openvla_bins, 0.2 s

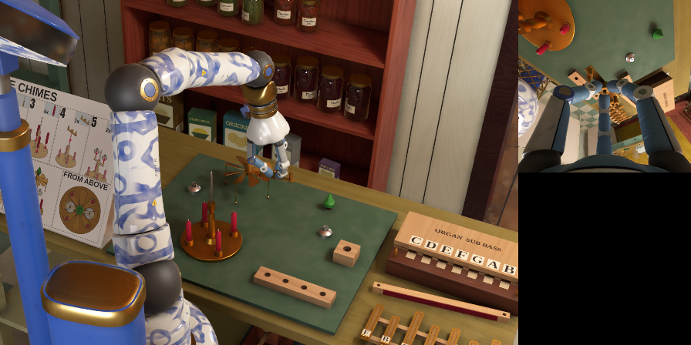R 36 -4 1765, 17 82 54, 98 -16 -7, 10, tips 0 -13 146, 11 6 145, -12 6 145. Base. Camera 1246, 4 -81 -59

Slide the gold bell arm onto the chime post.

96 118 119 128 129 129 0 128 128 128 128 128 128 128 128 128 128 128 128
